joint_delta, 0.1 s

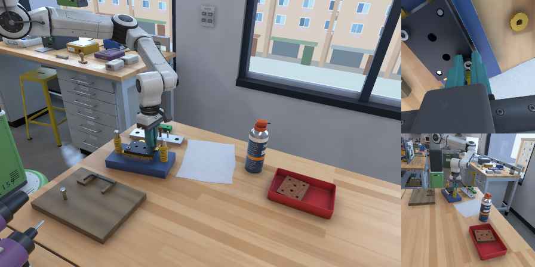R joints -56 83 109 91 -83 -71 150, 796 75 91, 0 0 -100, 13 99 0, 11. Torso joints 594. Base. Camera 1281 -687 667, -31 80 -51, 92 38 4

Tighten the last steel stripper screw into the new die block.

R500499501499501501510515
